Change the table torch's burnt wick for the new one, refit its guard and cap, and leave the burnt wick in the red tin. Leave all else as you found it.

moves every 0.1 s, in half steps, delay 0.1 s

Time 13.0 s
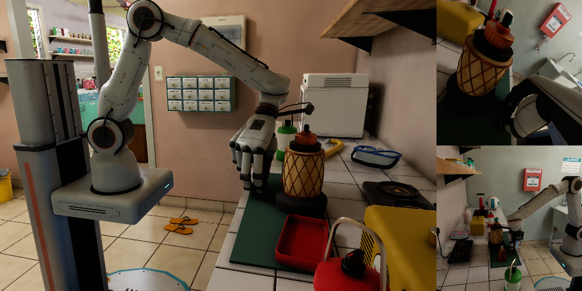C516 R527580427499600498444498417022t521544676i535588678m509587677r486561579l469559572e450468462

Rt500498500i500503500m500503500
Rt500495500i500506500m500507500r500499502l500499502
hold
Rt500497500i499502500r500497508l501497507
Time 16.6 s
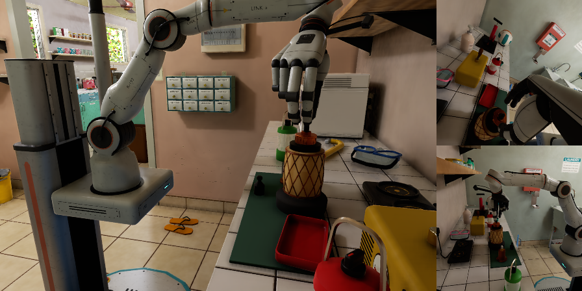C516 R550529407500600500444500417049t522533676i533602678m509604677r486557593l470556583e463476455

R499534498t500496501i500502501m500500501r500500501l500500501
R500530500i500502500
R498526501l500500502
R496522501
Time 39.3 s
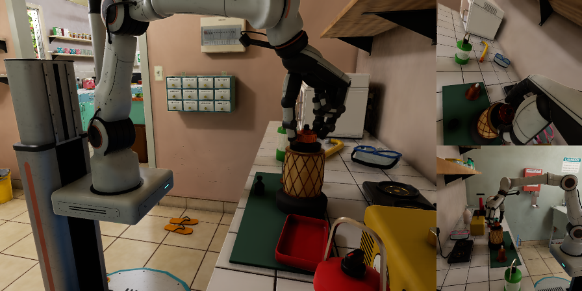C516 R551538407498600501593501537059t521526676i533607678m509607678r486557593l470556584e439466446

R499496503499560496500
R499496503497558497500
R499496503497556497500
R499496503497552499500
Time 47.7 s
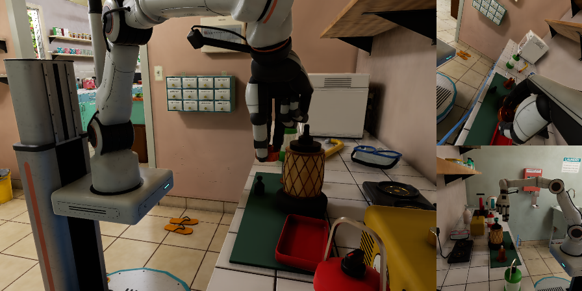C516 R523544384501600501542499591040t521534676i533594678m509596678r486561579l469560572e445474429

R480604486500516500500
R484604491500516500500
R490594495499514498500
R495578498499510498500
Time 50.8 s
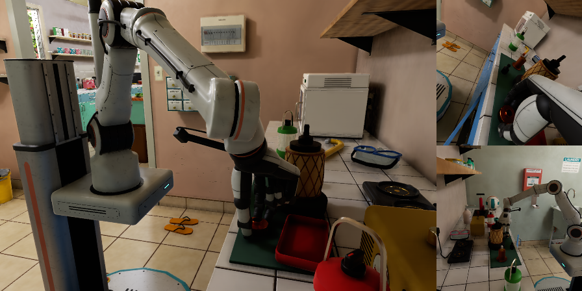C516 R519580381501600501556498583052t521530677i534602678m509603678r486558587l469556579e445476424

R498444501500504500500t501513500i500488500m500487500
R499428503500512500500i500489500
R502410506502522499500t500504499i500498499m500498499r500501500l501500500
R505398507502532499500t500499500i500498500m500498500r500501500
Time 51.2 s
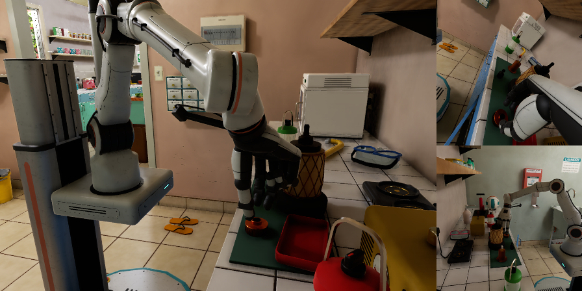C516 R519569381501600501560498580033t522539677i534593678m509593678r486557594l470555585e442473428

R508392510500540500500t500499500i500499500m500498500
R513392516499546498500t500505499i499495499m500495499r500500498l500500498
R519394522499550498500t500501500i500499500m500499500r500499500l500500501
R528396528501552497500t500501500m500499500l500500501
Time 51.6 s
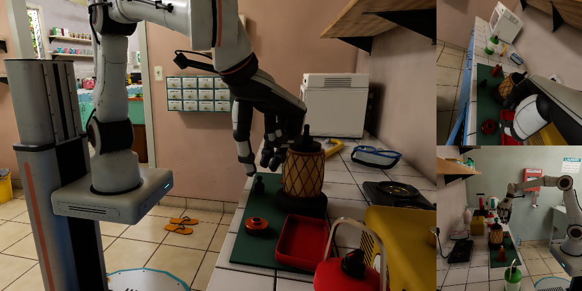C516 R521546383501600501580498559030t522540676i533591678m509591678r486558593l470555584e433466439

R537404535501552497500t500505499i500498500m500497499r500500499l500500499
R547416544499550498500t500499500i500501500m500501500r500500501l501500500
R562428553499550496500t500500501i500501500
R571448562499548496500l500500501
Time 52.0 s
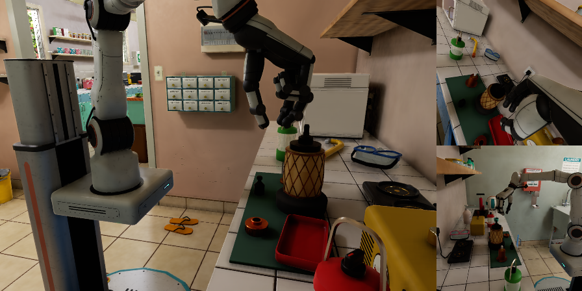C516 R529525390502600501597498524024t522544676i533590678m509589677r486557593l470555584e426462451

R575474567499542496500
R571496562499536496500
R557514548499526496500
R538524530499516498500
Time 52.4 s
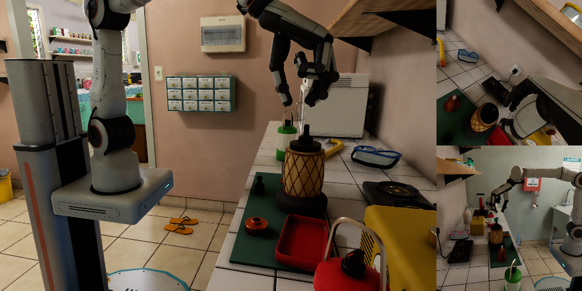C516 R545518403502600500599498490028t522542677i534591678m509591678r486557594l469555585e423461457

R517522515
R503514503
R498510501499500498500
R497508499
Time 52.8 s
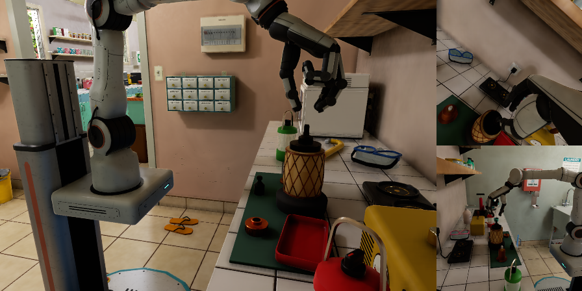C516 R551522407503600499599497483028t522542677i534591678m509591678r486557594l469555585e424461457

hold
hold
hold
R496508501t500503500i500496500m500497500
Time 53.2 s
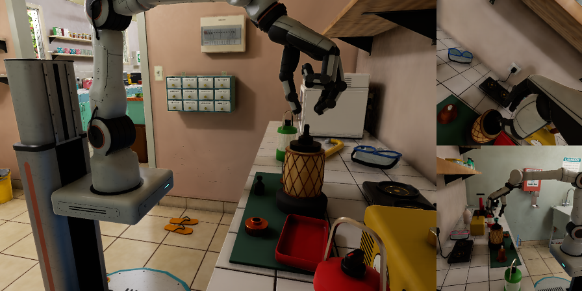C516 R551523407503600499598497483028t522542677i534591678m509591678r486557594l469555585e424461458

R494518502t500505499i500499500m500499500r500501499l501500499
R494526502t500502500i500499500m500498500r500501500l501500500
R496528500t500502500i500499500
R496530500t500505499i500497499m500497499r500500497l500501497
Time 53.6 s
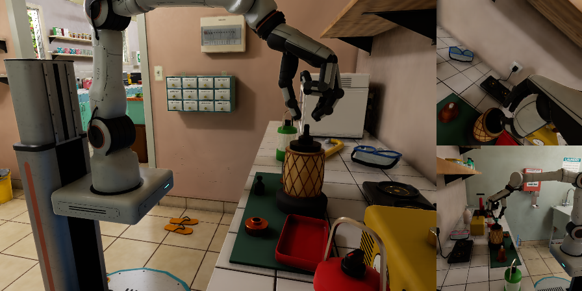C516 R550527408503600499598497483023t522545677i534590678m509589678r486557594l470555584e423461458

R496528501t500501500i500499500m500499500r499500500l500501500
R498522501t500498500l500500501
R498516501i500500501r500500502
R498510501
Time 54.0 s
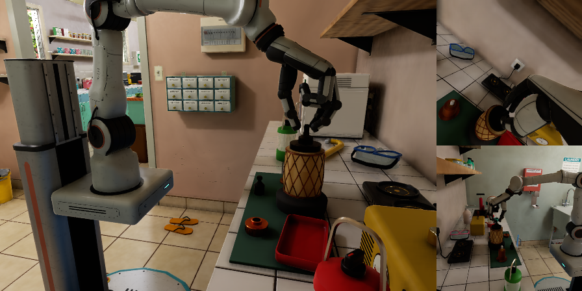C516 R550533407503600499598497483021t522546676i534588678m509588678r486557594l470556584e423461458

hold
hold
Rt500502500i500496500m500497500
Rt500504500i500494500m500495500
Rt500504500i500494499m500495500
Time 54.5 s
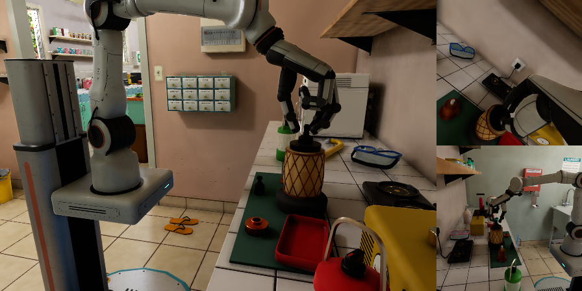C516 R550534408503600499598497483018t522546676i534585679m509586678r486557594l470556585e423461458

Rt500504500i500493499m500495500
Rt500504500m500495500
Ri500496500m500495500
Rt499504500i500496500m500495500
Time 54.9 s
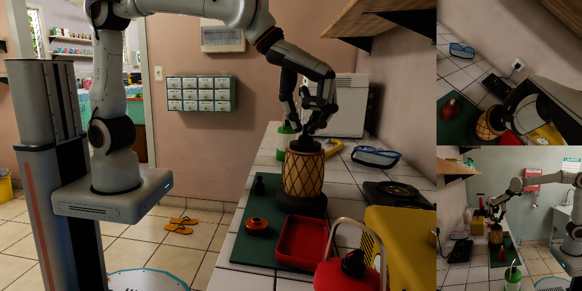C516 R550534408503600499598497483006t522551676i534578678m509580678r486557594l470556585e423461458

Rt499499500i500496500m500500499
Rt500502499i499500500m500499499r500500499l500500499
R497500499t501505498i499500499m500497498r500500496l501500496
Rt500504499i500501500m500498500
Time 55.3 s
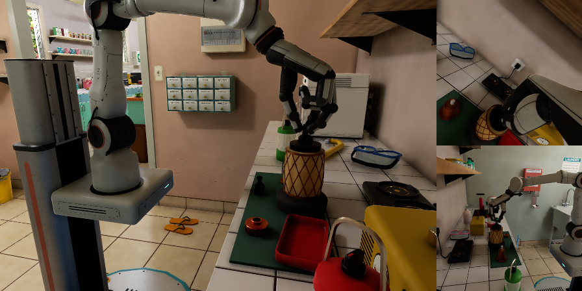C516 R550534408503600499598497483004t522552676i533576678m509579678r486557593l470556584e423461458

Rm500497499r500500496l501501496
Ri500499499r500501496l500501497
hold
Rr499501498l500500498
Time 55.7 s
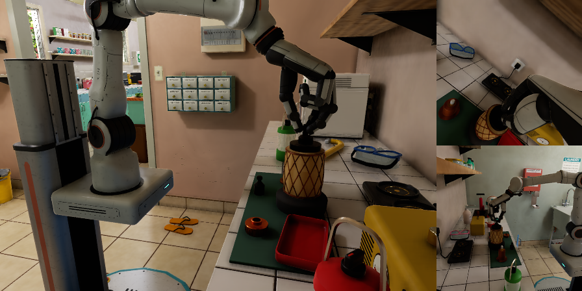C516 R550534407503600499598497483003t522553676i534576677m509578678r486558588l470557579e423461458

R498496501
R498486501
R498472501
R498458501
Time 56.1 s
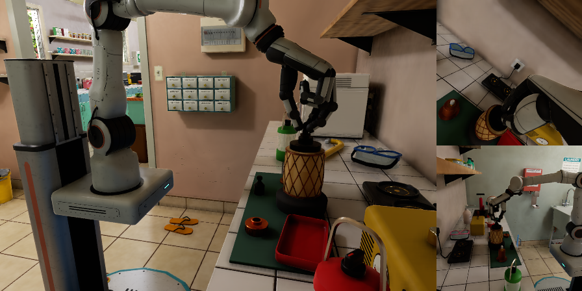C516 R550532407503600499598497483003t522553676i534576677m509578678r486558586l469557578e423461458

R498448501
R498442501
R497444499
R497456499
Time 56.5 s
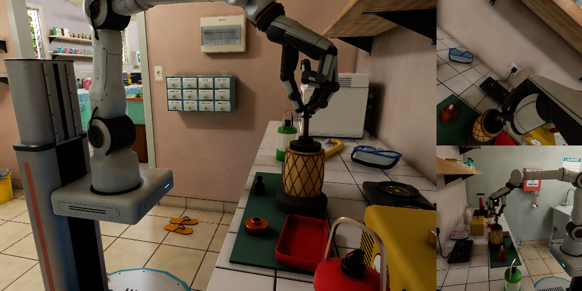C516 R550521408503600499598496483003t522553676i534576677m509578678r486558586l469557578e423461458

R500468500
R500482500
hold
hold
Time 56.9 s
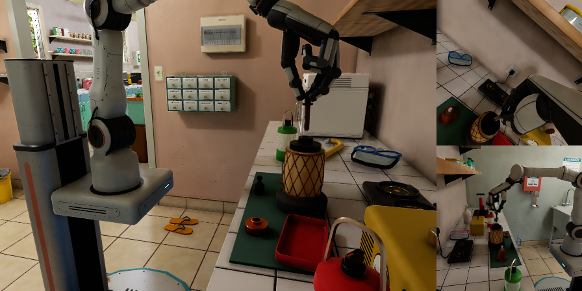C516 R550515408503600499598497483003t522553676i534576677m509578678r486558586l469557578e423461458

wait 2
R497486497502500499500
R493474488504502499500
R484482455507506497500
R478504423513508495500
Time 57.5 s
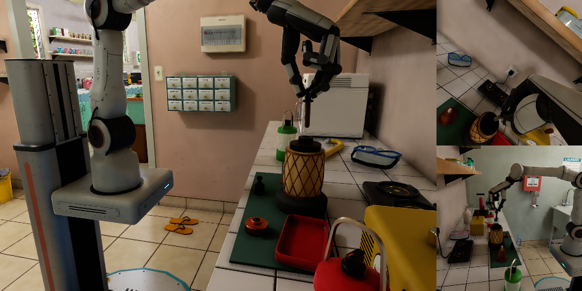C516 R549513406504600500598496482003t522553676i534576677m509578678r486558586l469557578e424461458

R473526403521512494500t500504499i500500501r500501499
R472544399525516492500t500505499m500497499r500501498l501501499
R473562408527518492500i500499500r500501498
R474574418526518490500i499498499m500496499r500501498l500501498
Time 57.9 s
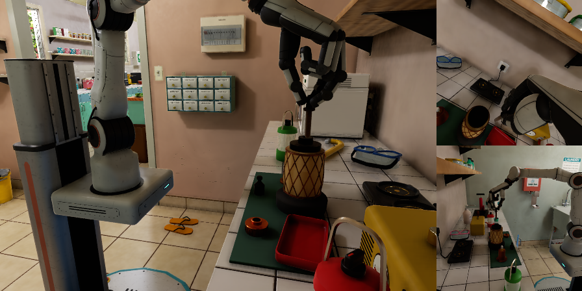C516 R545518388509599514596495473003t522553676i534577678m509578678r486559585l469557577e428462451

R478584427526520490500r500501498
R481590439527520492500
R483600451527518492500
R487604462524518491500
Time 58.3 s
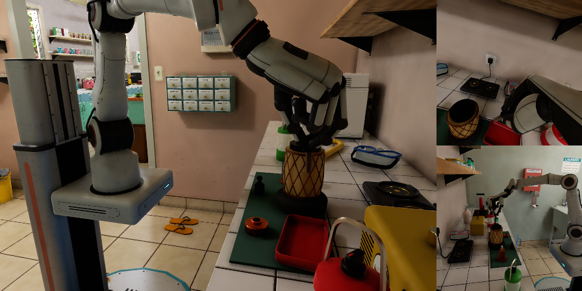C516 R541535372519592533591496459003t522553676i533576678m509578678r486560583l469558575e432465441

R490606474521516492500
R492598484519514493500
R495576493513510495500
R495556498506506498500
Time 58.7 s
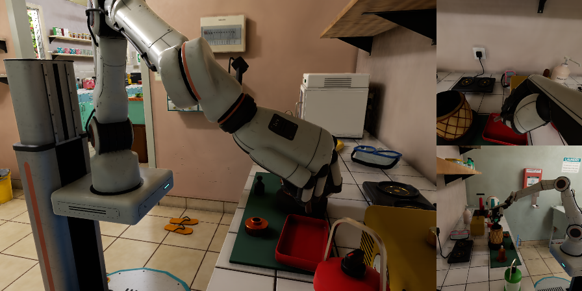C516 R539557366529584547585499448003t522553676i533576678m509578678r486560583l469558575e436470431

R495538498
R491530493500502500500
R489526487t499503499i500499500l501500500
R485524484r500500501l501500501
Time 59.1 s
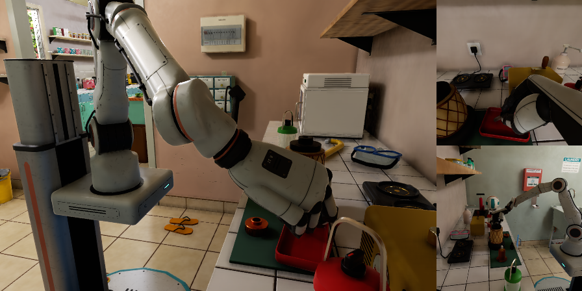C516 R538568365532582548584500445003t522553676i533576678m509578678r486560583l469558575e438472427

R487526484
R488526485498500501500t500504499r500499502l501499502
R489526489
R493524492i500501500
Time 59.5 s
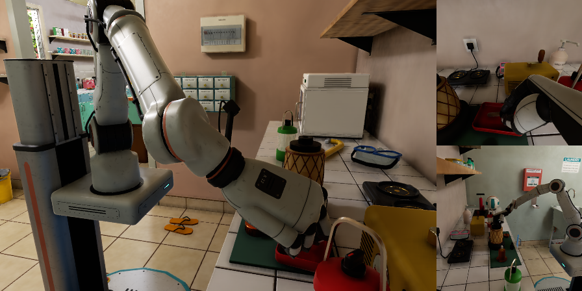C516 R535574361532581549584500445003t521553676i533575677m509579679r486559585l470558577e438474423

R494516496m499495497
Rr500500499
R499500503t500505499i500499500m499494496l500501499
Rr500501498
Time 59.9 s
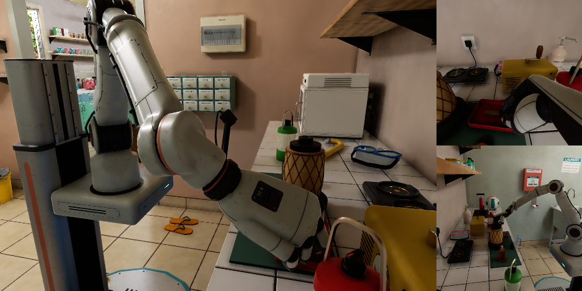C516 R534577360532581549584500445004t522553676i534576677m509579680r486559585l470557577e439475421

Rt500504499m500495497
Rt500501499m500498499r499500500l500499500
Rt500499500i500501500m500501500r500499501l500499501
Rt500498500i500502500m500501500
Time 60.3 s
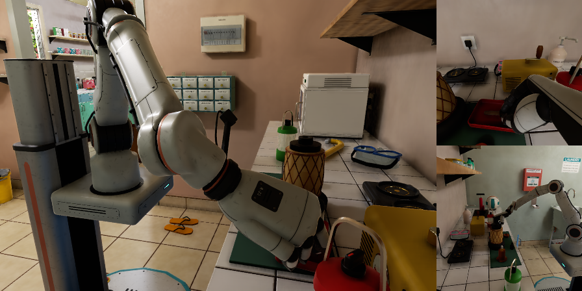C516 R534577360532581549584500445004t522553677i534576677m509580680r486559584l469558576e439475421

Rt500498500i500503500m500502499
Rt500497500i500503500m500502499l501500500
Rt500494500i500507501m500506499r500500502l501500501
Rt500496500i500509501m500506498r500500503l500500502
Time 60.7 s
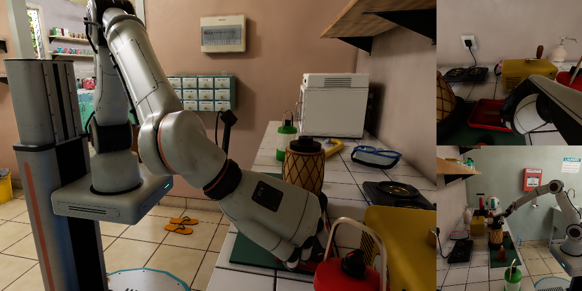C516 R534577360532582548584500445009t522551676i534579677m509583680r486559585l469557577e439475421

Ri500509501m500504497r499501504
Ri500507501r500500503l500500502
R499496503t500497500i499508501m500500497r500500503l501500502
R498484501t500495500i499510501m500502497r500500503l501500502
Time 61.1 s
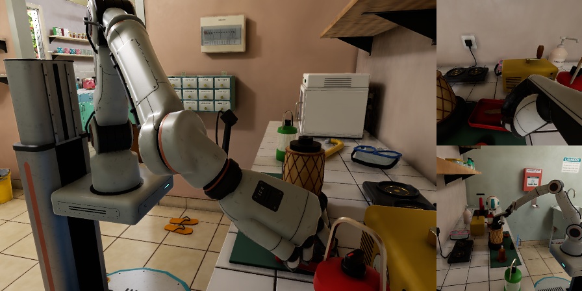C516 R535577360532582548584500445021t522547676i534587677m509591679r486559589l469557579e439475421

R498466501r500500503l500500502
R499446503498498501500i500504500r500499502l500500502
R500432506496496501500t500499500
R503412518493494503500i501496500m500499501r500499501l501499502
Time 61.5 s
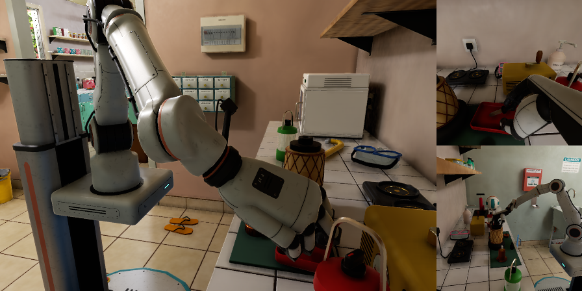C516 R534570360531582548584500446031t522542676i533596678m509593676r486558592l469557582e437473423

R505400530488492502500i501495500m500499502
R511396545486488503500
R515404561487488505500i500498500m500499501
R516416575485486506500
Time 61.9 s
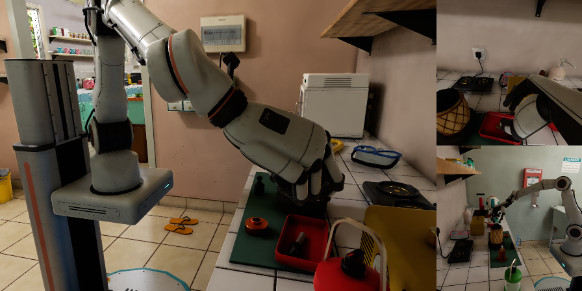C516 R536550366527586543587497451029t521542676i534592678m509592678r486557593l470556584e433468434

R519424587484486504500
R522436596482486505500
R524450600482484505500
R524458605482484505500
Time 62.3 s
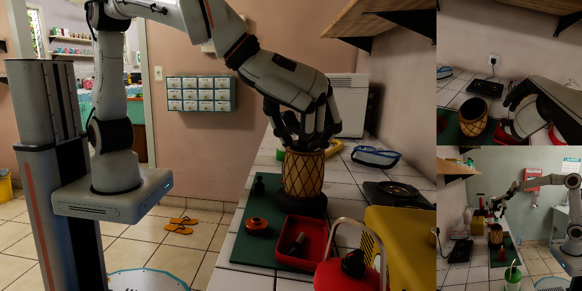C516 R540534383520592534591495460028t521542676i534591678m509591678r486557594l470556584e428463448

R522468607482484505500
R526478610482484505500
R526490610484484504500
R526500610484484504500
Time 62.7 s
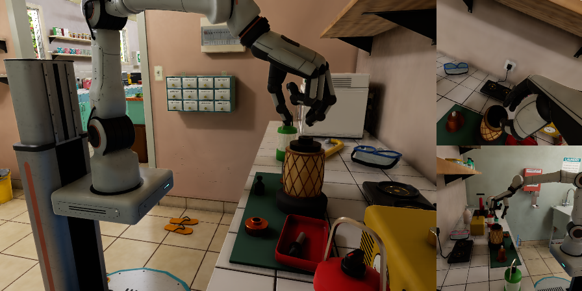C516 R545528406512597522596494472028t521542676i534591678m509591678r486557594l470556584e421461458

R523510609484486504500
R524524606486486503500
R522538601486486503500
R520558589488488502500
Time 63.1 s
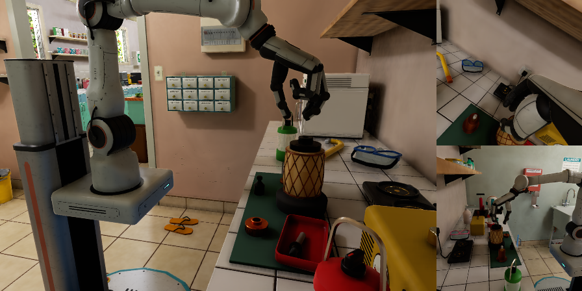C516 R551530430507599510598495483028t521542676i534591678m509591678r486557594l470556584e417461462

R516570573490490502500
R509570546492492501500
R504560522496494501500
R500540506498498501500
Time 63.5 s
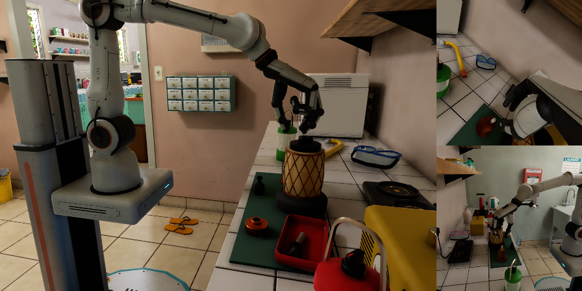C516 R554544445504600500600496492028t521542676i534591678m509591678r486557594l470556584e419461462

R500520500
R497510499
R497508497
R497504499
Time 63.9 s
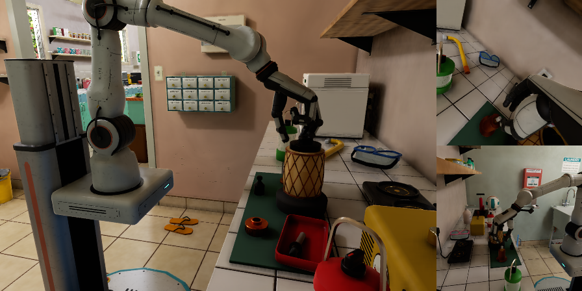C516 R555551446503600499600497493028t521542676i534591678m509591678r486557594l470556584e421461462

hold
hold
R496510500i500499500m500499500
R493524503t500503499i500497499m500498499r500500499l500500499
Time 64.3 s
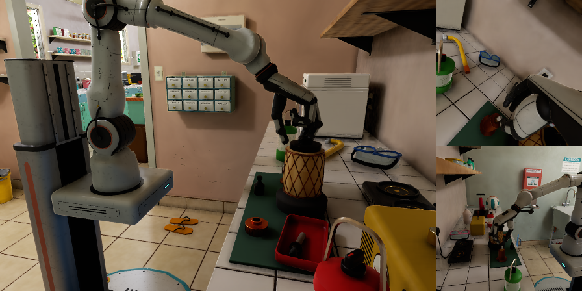C516 R555551446503600500600497493028t521542676i534591678m509591678r486557594l470556584e421461462

R493534503t500501500i500497500m500497500r500500501l500500501
R493534503i500499500m500499500r499500500
R496530500t500503499i499498499m500498499r500500498l501500498
R497526499t500502500i500499500m500499500r500499500l501500500
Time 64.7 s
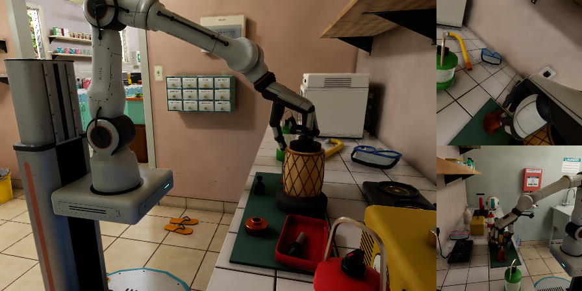C516 R553558447503600500600497493025t522543676i534589678m509589678r486557594l469556585e421461462

R497514499t500502500i500498500m500499500r500500499l501500500
Rt500503500i500498500m500498500r500501496l500501497
Rt500499500i500501500m501500500r500500501l500500501
Rt500502500i500499500m500498500r500500501l500499500
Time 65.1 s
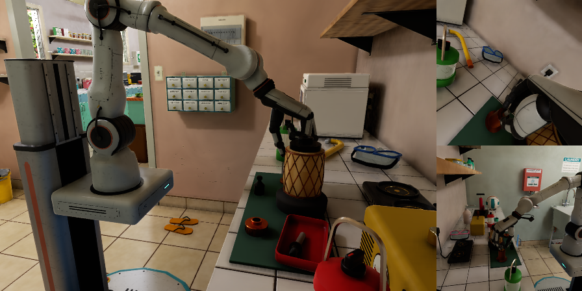C516 R553562447503600500600497493020t522546676i533586678m509587678r486557592l470556583e422461461

Rt500500501r500500503l500499503
Rt500503500i500496500m500496500
Rt500504500i500496500m500496500
Rt500504500i500496500m500496500
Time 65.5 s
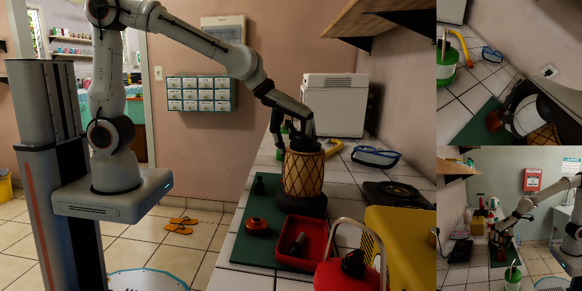C516 R553562447503600500600497493017t522547676i534585678m509585678r486557594l469555585e422461461

Rt499503500i500496500m500495500
Rt499503500i500496500m500495500
Rt500504500i500495500m500495500
Rt500499500i500495500m500501500
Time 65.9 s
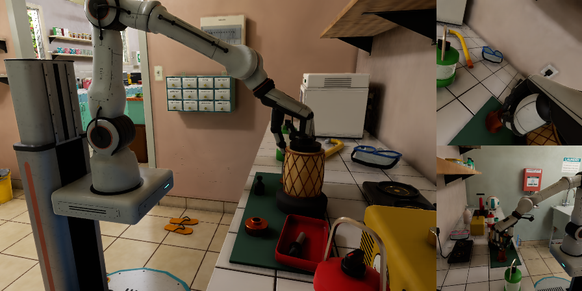C516 R553562447503600500600497493007t521551676i534580678m509579678r486557594l469555585e422461461

Ri500495500
Rt500503499i500500499m500497499r500500499l501500499
Rt500507499i499500499m500495499r500500496l501501496
Rt500505499m500496499
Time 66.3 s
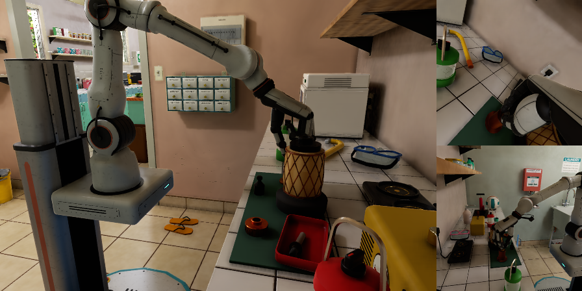C516 R553562447503600500600497493005t521551676i534575678m509579678r486557594l470555585e422461461

Rr500500496l501500496
Rr500501496l500501497
hold
Rr499501498l500501498
